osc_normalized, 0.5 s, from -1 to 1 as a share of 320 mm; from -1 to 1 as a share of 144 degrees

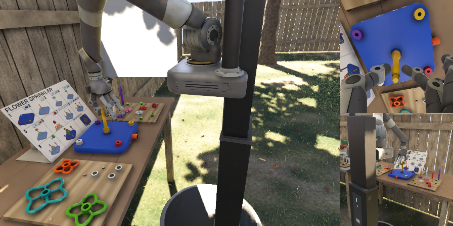R 536 86 141, 0 0 -100, -99 13 0, 22, tips 0 -24 175, 30 102 174, 0 21 178, -30 98 175. Base. Camera -104 833 559, 32 -84 -43, -94 -33 -5

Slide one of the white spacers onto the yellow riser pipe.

[-0.093, 0.100, 0.175, -0.001, 0.000, 0.054, 0.40, 0.000, -0.009, 0.000, 0.000, 0.041, -0.030, 0.000, 0.006, 0.000, 0.000, 0.043, -0.033, 0.000, 0.000, 0.000]
